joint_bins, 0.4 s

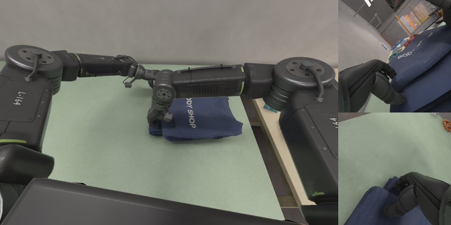R joints 91 8 -102 99 89 -66 -3, 391 76 880, 3 -42 -91, -7 90 -42, 50, tips 13 8 105, 18 70 105, 3 71 105, -10 71 102, -23 73 92. L joints 93 34 -127 66 8 48 72, 593 116 881, 6 -42 -90, -14 89 -43, 49, tips 13 -9 105, 18 -71 105, 4 -70 105, -10 -71 102, -23 -73 92. Torso joints 685. Base. Head 9 54. Camera 126 12 1345, 57 9 -81, 15 -99 0

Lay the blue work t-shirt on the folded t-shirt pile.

128 129 128 129 128 128 128 158 128 128 128 128 128 128 128 128 128 128 128 128 128 128 128 128 128 128 128 128 128 128 168 128 129 128 128 128 128 128 128 128 128 128 128 128 128 128 128 128 128 128 128 128
